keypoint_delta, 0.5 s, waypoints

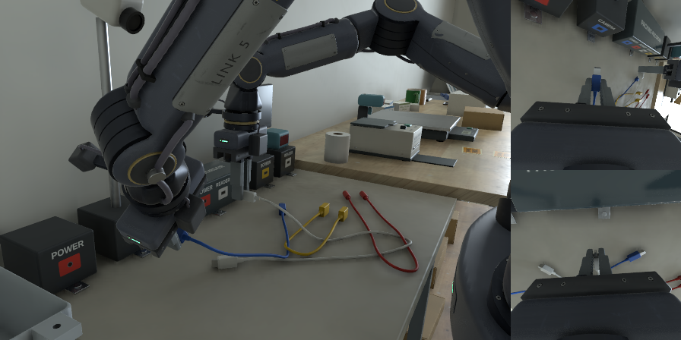R -22 256 715, 0 100 0, 49 0 87, 10. L -99 242 502, 1 74 67, 42 -61 67, 15. Base. Camera 322, 1 29 96, 100 -2 0

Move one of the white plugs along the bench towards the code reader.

R581503595495501520504501480 L498498581448558418456524431 B500500500
